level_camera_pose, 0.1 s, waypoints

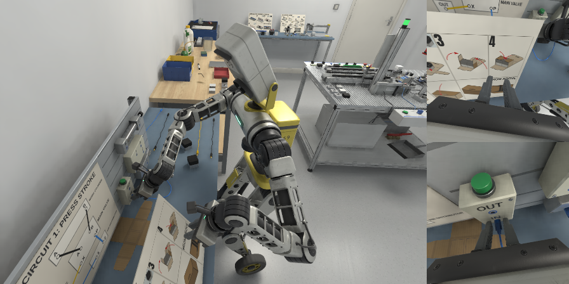R -313 751 572, -67 74 3, 4 -1 100, 23. L -53 618 339, -58 79 18, 30 0 95, 24. Base. Camera 834, 2 62 78, 100 -2 0
R422688393433574503504499600023 L487655335442579518530500595024 B500500500

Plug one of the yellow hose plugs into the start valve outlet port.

R425682393433574504505499600023 L487655335441579519530500595024
